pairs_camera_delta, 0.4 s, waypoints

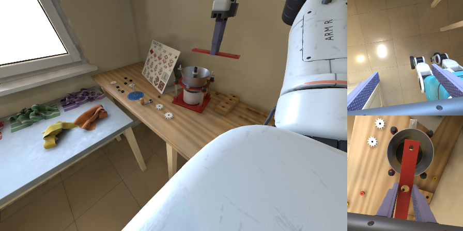R 190 -298 535, 0 73 68, 56 -56 61, 32. L -323 217 3, 0 73 68, 70 -49 52, 128. Base. Head -46 43. Camera 469, 0 -73 -68

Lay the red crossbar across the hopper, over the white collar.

R: position x=+0 y=+0 z=-1 rotation rx=+0.1 ry=+0.0 rz=+0.0 grip=-32 | L: position x=+0 y=+0 z=+0 rotation rx=+0.1 ry=+0.0 rz=+0.0 | base forward=+49 left=+0 turn_left=-0.1 | head pan=+0.1 tilt=+0.0
